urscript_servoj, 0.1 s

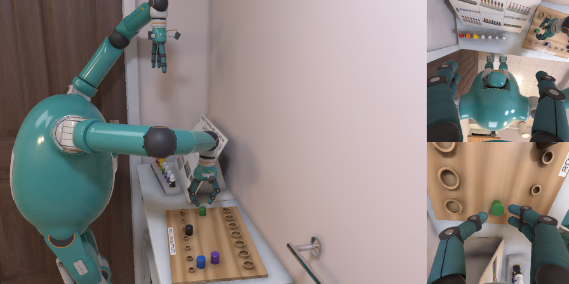R joints 85 73 -84 104 -83 77 47, 433 -284 70, -6 1 -100, -100 -1 6, 34, tips 0 -26 146, 12 25 146, -12 25 146. L joints 148 37 -84 62 -42 114 -24, 339 -4 529, 0 0 -100, 0 -100 0, 126, tips 0 75 145, 12 -74 147, -12 -74 147. Torso joints 486. Base. Camera 30 -1487 723, 32 89 -32, 94 -33 3
servoj([1.4867, 1.2755, -1.4700, 1.8163, -1.4472, 1.3441, 0.8260]) # right
rq_move(187) # right
set_thumb([0.000, -0.026, 0.146]) # right
set_index([0.012, 0.025, 0.146]) # right
set_middle([-0.012, 0.025, 0.146]) # right
servoj([2.5842, 0.6405, -1.4661, 1.0764, -0.7310, 1.9877, -0.4157]) # left
rq_move(0) # left
set_thumb([0.000, 0.075, 0.145]) # left
set_index([0.012, -0.074, 0.147]) # left
set_middle([-0.012, -0.074, 0.147]) # left
set_torso([0.486])
set_base([0.000, 0.000, 0.0000])

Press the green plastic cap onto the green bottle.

servoj([1.4609, 1.2544, -1.4771, 1.7994, -1.4682, 1.3181, 0.8252]) # right
set_base([0.000, 0.000, 0.0002])
